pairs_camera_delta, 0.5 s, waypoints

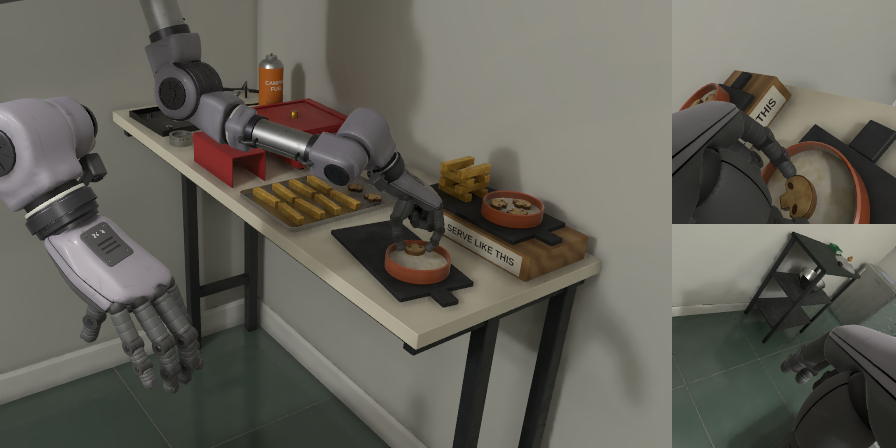R -193 121 720, -5 90 44, 92 22 -34, 96, tips 15 -12 123, 26 105 124, 5 106 125, -16 106 122, -40 102 103. L 139 34 1292, -5 89 45, -98 3 -18, 19, tips 15 -22 124, 23 -70 125, 5 -44 66, -12 -41 60, -27 -39 53. Base. Camera 652, 5 -90 -44

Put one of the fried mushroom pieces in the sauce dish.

R: position x=+0 y=+0 z=+0 rotation rx=+0.1 ry=+0.0 rz=+0.0 | L: position x=+5 y=+30 z=-6 rotation rx=-1.0 ry=+4.4 rz=+2.3 grip=-15 thumb thumb_x=+1 thumb_y=-6 thumb_z=-1 index index_x=-1 index_y=+5 index_z=-1 middle middle_x=+0 middle_y=+0 middle_z=+0 ring ring_x=+0 ring_y=+0 ring_z=+0 little little_x=+0 little_y=+0 little_z=+0 | base forward=+0 left=+0 turn_left=+0.0
